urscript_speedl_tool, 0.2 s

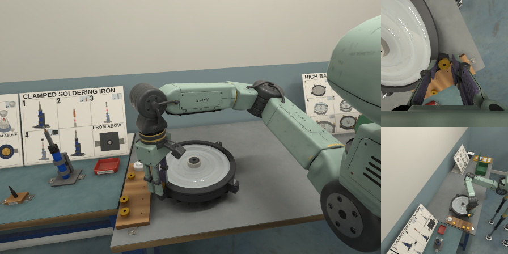R -101 392 405, 0 100 0, -45 0 -89, 32. Base. Camera 493, -2 47 88, 100 4 0

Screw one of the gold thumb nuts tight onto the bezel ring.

speedl(in_tool([0.000, 0.000, 0.000, 0.00, 0.00, -1.06]), a=5)
rq_move(214)
set_base([0.000, 0.000, 0.00])
